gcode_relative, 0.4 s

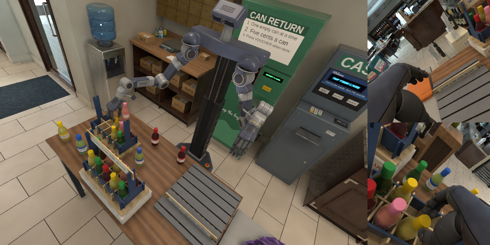R 626 -335 164, 0 1 -100, 100 1 0, 27, tips 15 26 124, 24 68 126, 6 68 125, -10 42 56, -22 41 51. L 424 410 347, 24 1 -97, -97 -4 -24, 96, tips 15 12 123, 21 -106 124, 4 -106 125, -13 -107 122, -28 -104 102. Base. Camera 1110 487 1013, -63 -38 -67, -63 76 15

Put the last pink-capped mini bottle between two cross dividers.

T1 G91 G1 X-43.5 Y-31.7 Z36.9 A0.0 B0.0 C0.0 S38.9
T1 M100 (thumb) 0.0 -3.7 0.0
T1 M100 (index) -0.5 4.9 0.0
T1 M100 (middle) 0.0 4.0 1.0
T1 M100 (ring) 0.1 -0.3 5.6
T1 M100 (little) -0.7 -0.9 5.3
T2 G91 G1 X-0.4 Y0.4 Z0.0
